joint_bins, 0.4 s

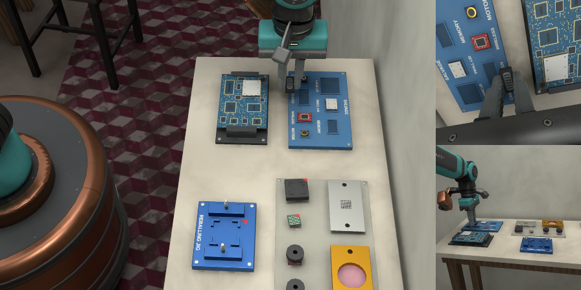R joints -21 10 99 0 70 -94, 697 250 49, 0 0 -100, -90 -43 0, 14. Camera 990 -457 799, -34 54 -77, 87 49 -5

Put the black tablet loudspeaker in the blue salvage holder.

128 134 126 128 124 128 1
